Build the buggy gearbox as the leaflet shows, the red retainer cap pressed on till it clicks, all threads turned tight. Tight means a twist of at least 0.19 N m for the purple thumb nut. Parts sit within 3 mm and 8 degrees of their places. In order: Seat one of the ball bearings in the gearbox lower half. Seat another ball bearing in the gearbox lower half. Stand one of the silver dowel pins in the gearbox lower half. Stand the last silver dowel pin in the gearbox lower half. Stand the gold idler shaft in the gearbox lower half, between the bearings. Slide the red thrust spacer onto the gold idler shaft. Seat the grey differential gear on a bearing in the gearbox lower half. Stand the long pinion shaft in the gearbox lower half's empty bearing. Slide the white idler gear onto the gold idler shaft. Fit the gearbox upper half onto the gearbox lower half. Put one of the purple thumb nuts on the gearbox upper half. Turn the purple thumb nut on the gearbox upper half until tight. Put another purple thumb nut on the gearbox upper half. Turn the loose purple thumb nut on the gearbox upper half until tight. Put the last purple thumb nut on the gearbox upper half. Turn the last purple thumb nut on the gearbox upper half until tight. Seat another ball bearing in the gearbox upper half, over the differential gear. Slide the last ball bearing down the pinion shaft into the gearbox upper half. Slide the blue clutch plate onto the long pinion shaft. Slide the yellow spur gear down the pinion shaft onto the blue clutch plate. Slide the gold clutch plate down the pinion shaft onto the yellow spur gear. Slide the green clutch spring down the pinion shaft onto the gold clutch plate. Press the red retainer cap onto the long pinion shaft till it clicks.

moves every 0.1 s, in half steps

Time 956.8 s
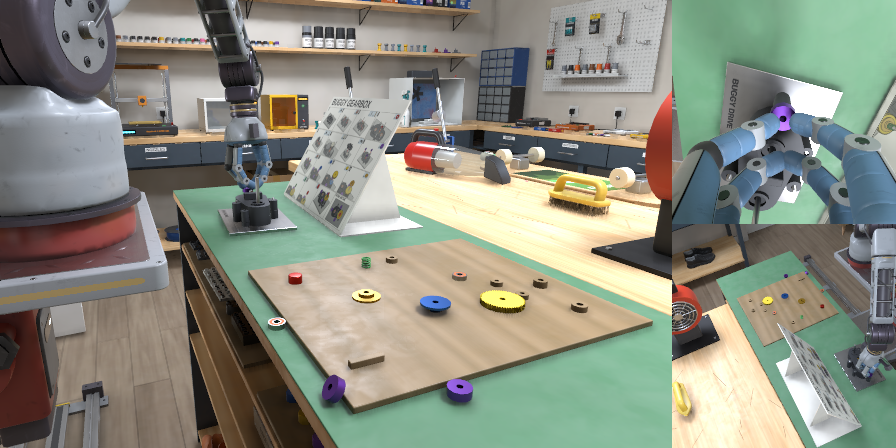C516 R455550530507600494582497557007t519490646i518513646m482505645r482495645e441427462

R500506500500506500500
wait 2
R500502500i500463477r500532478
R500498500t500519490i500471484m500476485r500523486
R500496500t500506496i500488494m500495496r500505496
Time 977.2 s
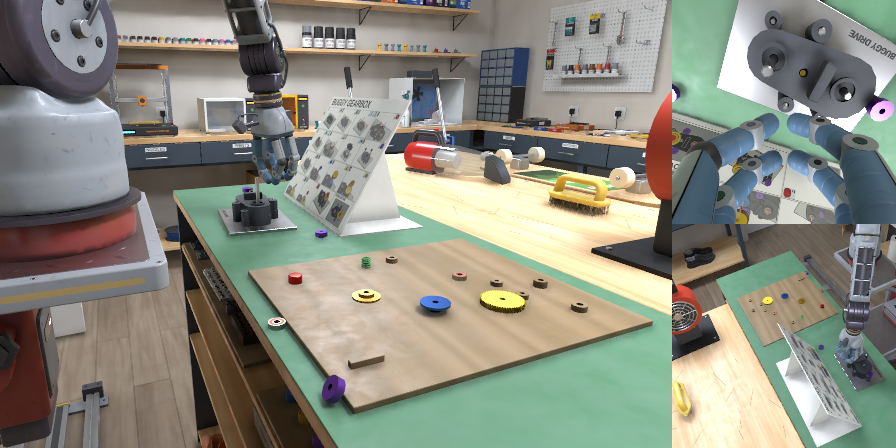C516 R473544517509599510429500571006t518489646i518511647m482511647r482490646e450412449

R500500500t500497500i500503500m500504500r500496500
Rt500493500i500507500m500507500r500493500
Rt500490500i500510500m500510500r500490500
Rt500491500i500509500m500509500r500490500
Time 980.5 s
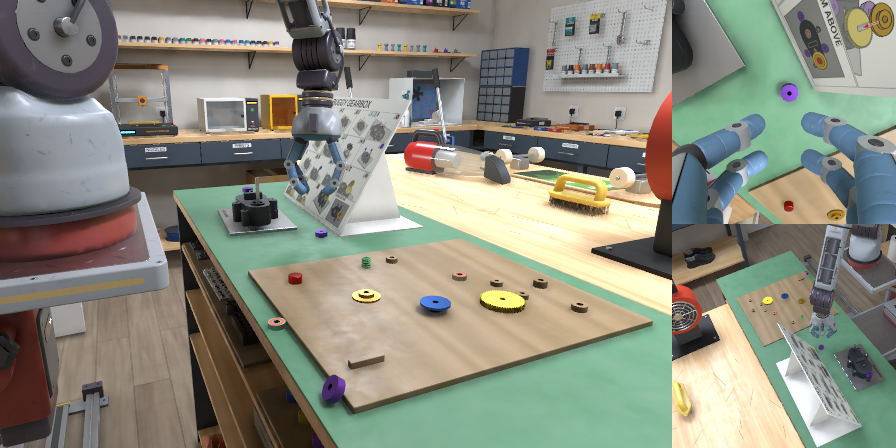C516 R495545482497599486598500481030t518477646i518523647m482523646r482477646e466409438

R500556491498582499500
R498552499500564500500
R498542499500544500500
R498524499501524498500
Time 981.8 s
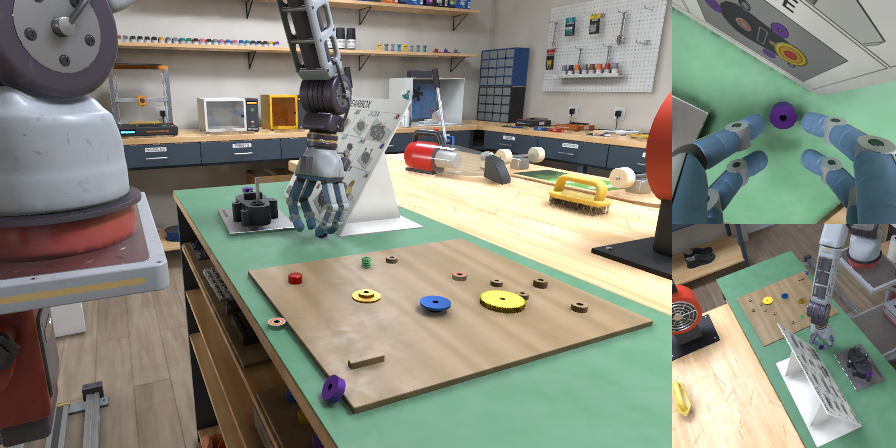C516 R495563482492599488581500442030t518477646i518523647m482523646r482477646e474421446

R502512501
hold
R500500500
hold
Rt500501500i500498500m500499500r500501500
Rt500504500i500494500m500495500r500504500
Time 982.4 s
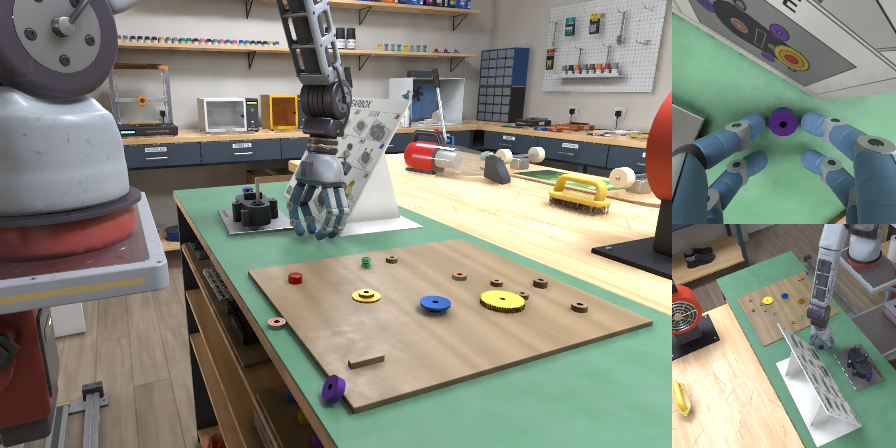C516 R495565482492599489581500442030t518477646i518523647m482523646r482477646e474422447

Rt500508500i500491500m500492500r500508500
Rt500510500i500495500m500489500r500510500
Rt500499500i500499500m500495500r500504500
Rm500495500r500505500
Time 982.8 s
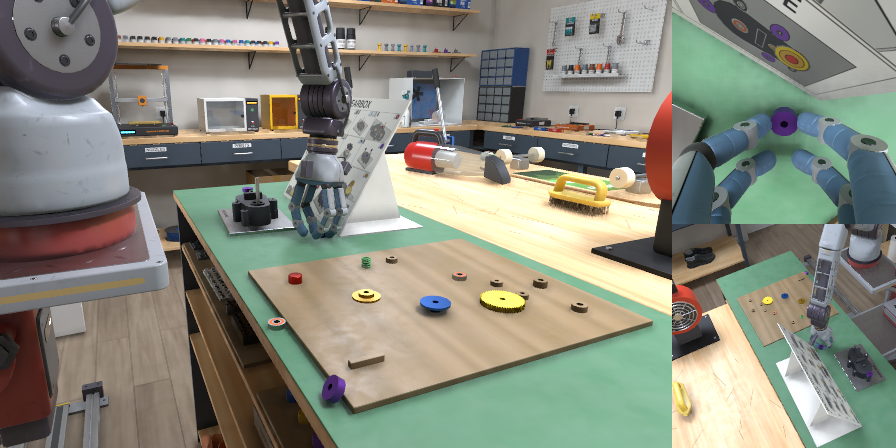C516 R495565482492599489581500442020t518483647i518519648m482513647r482485646e474422447

Rt500504499i500494498m500498499r500502499
Rt500509498i500490496m500493497r500507497
Rt500511497i500487495m500491496r500508496
R500494500m500493497
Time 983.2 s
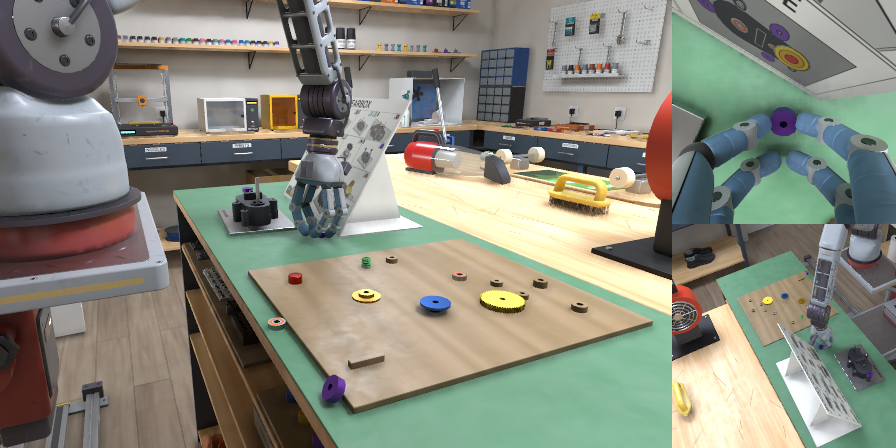C516 R495565482492599489581500442019t518483647i518518647m482509645r482490645e474422447

R500484500r500503499
R500476500i500488496
R500476500
R500484500
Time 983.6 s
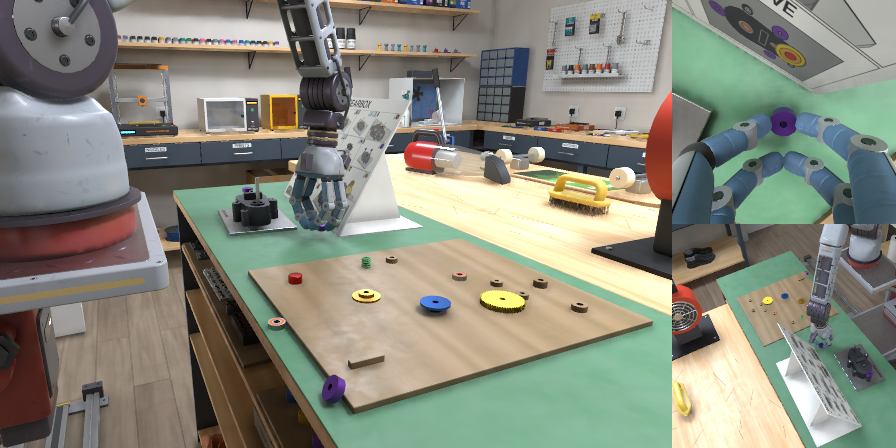C516 R495561482492599489581500442018t518483647i518517647m482506644r482492644e473419445

hold
hold
R502482501499486502500
R502464501499468502500
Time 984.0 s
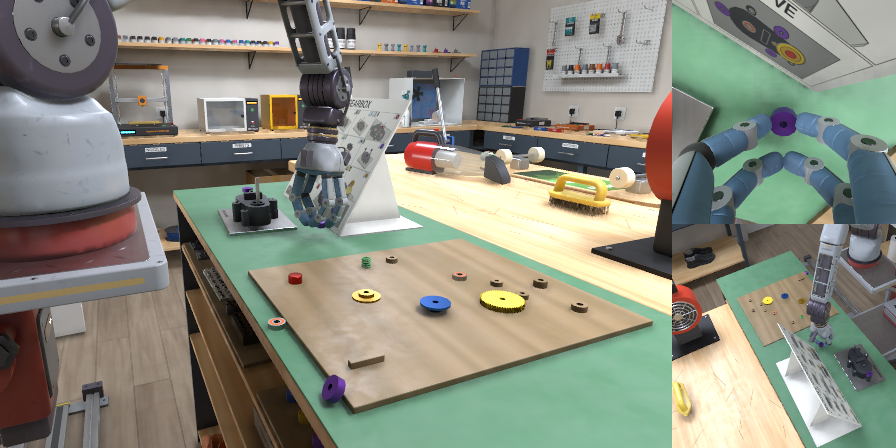C516 R495559482492599488583500445018t518483647i518517647m482506644r482492644e473418444

R501450503500446500500
R499446506502428501500
R496446513501414503500
R491452522499406502500
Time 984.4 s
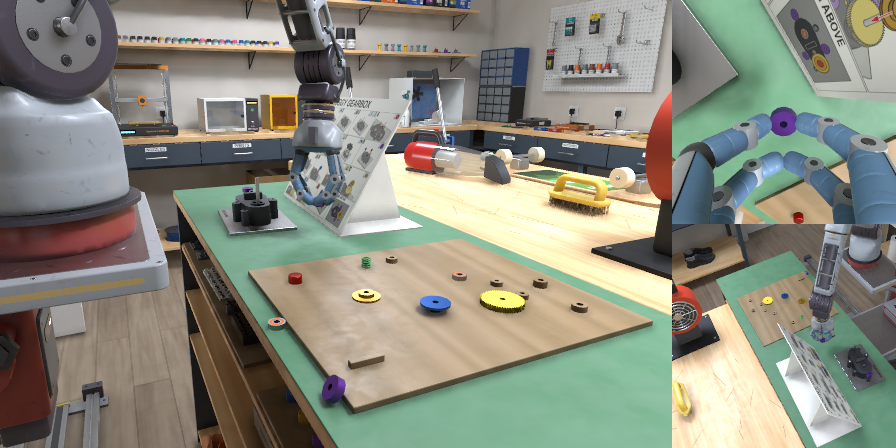C516 R495549483497599487598501482018t518483647i518517647m482506644r482492644e468412441

R488462530500402500500
R483470534500400500500
R481478540500400500500
R477486542499402502500
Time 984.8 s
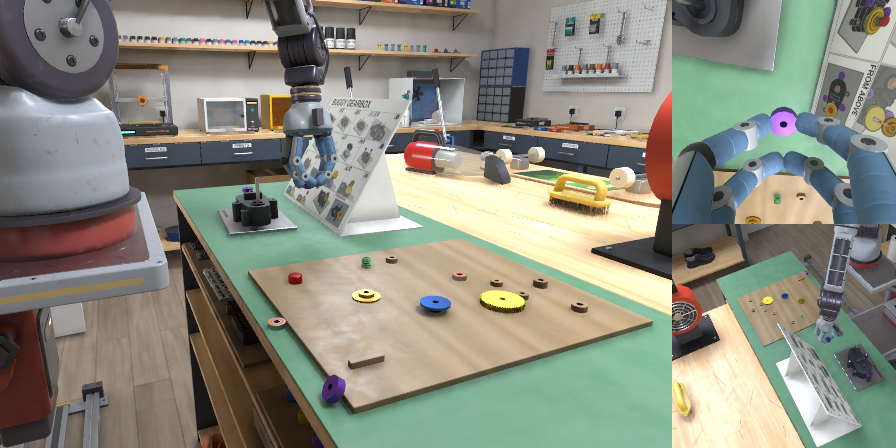C516 R492541490508599488581501558018t518483647i518517647m482506644r482492644e461408441

R474492545499402502500
R473496547500402500500
R469498550500402500500
R467500550500402500500
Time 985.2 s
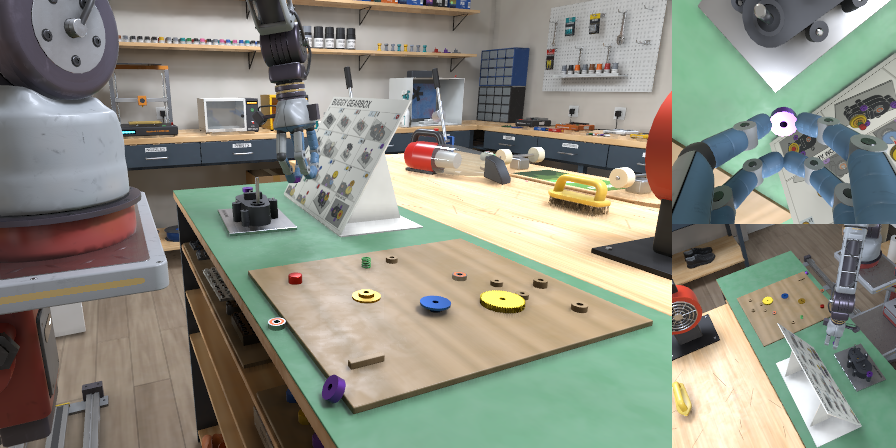C516 R487540500514599495523502597018t518483647i518517647m482506644r482492644e456409443

R461502552500400500500
R457504552502402501500
R457508552502410501500
R459512549500420500500
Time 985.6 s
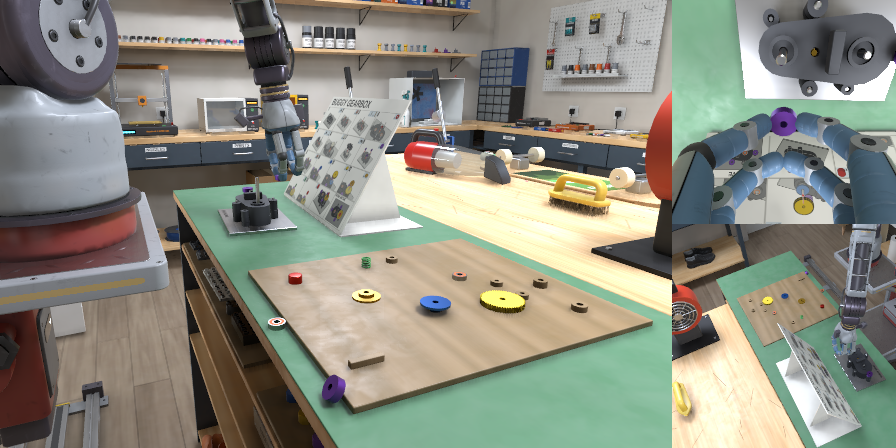C516 R478541512514599505456502590018t518483647i518517647m482506644r482492644e451410446

R466520537500440500500
R475524524500460500500
R489516513502480501500
hold
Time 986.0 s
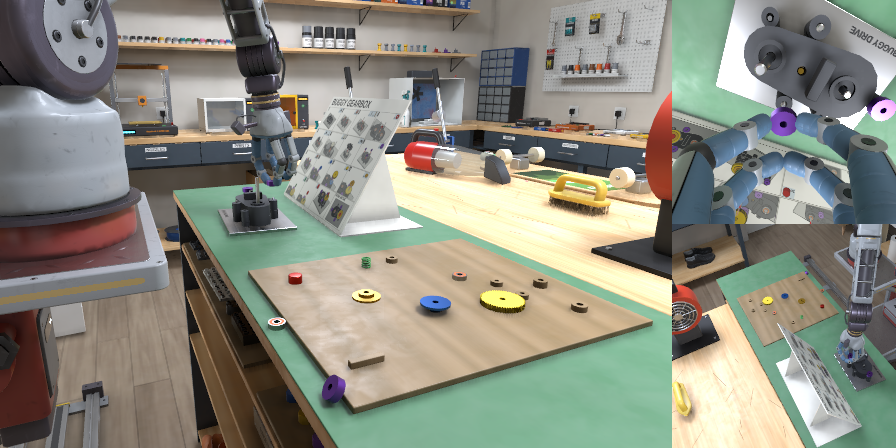C516 R472545518512599509429502571018t518483647i518517647m482506644r482492644e449413450

R501500498
R499500497500500500500
R500502500
R500512500i500489497
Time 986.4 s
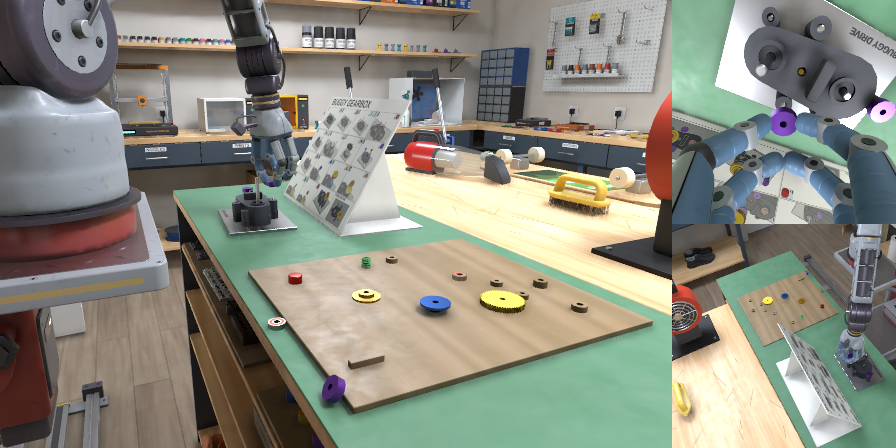C516 R472545518511599509429502570018t518483647i518517647m482506644r482492644e449413450

R502524501
R501528498
R502524501
R500518500
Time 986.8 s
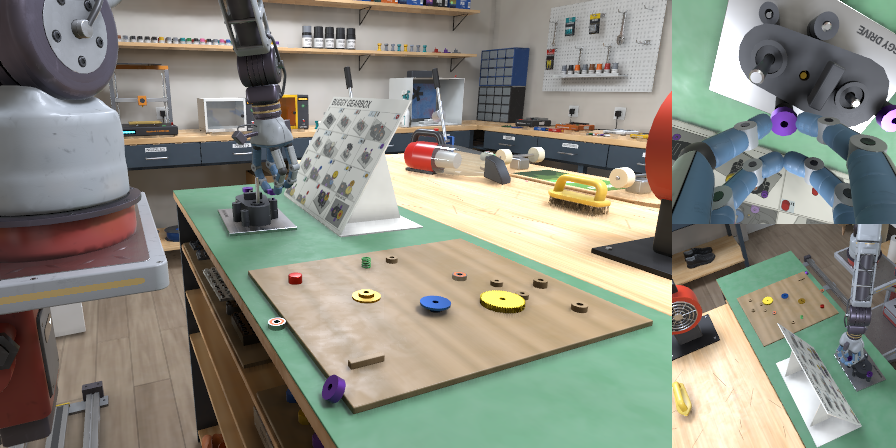C516 R473550518511599509429502570018t518483647i518518647m482506644r482492644e450416452

R500514500
hold
hold
R502502496500532500500t500510496i500487495m500496498r500504498
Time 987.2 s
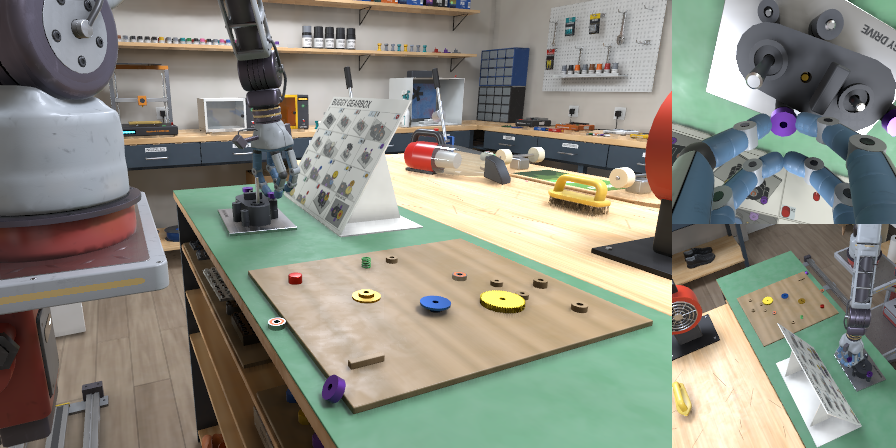C516 R473551518511599509429502570018t518483647i518517647m482506644r482492644e450417453

R505502494500566500500t500511496i500486495m500495498r500505498
R504502491498582499500i500485495
R503502490498582499500i500486495
R503502490498582499500
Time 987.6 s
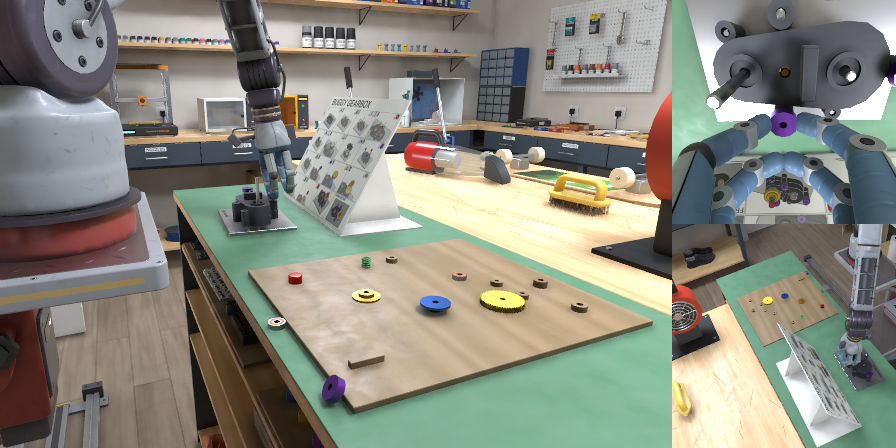C516 R474551516514599503466502594018t518483647i518517647m482505643r482493643e450418454

R501502489500578500500
R501502494500550500500
R499502497500520500500
R500502500
